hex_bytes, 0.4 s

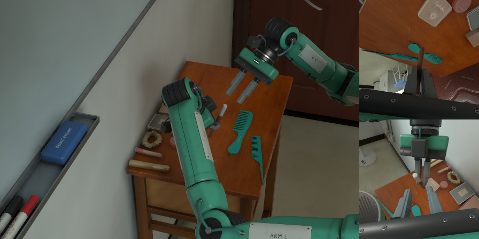R 131 977 1325, -60 69 -39, -71 -24 67, 30. L 72 1052 1298, 44 79 42, -37 -27 89, 10. Camera 1191, -1 62 78, 100 2 0

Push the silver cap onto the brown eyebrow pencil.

357835942B6D80F6CAA388BC74F87C898B21959FFF
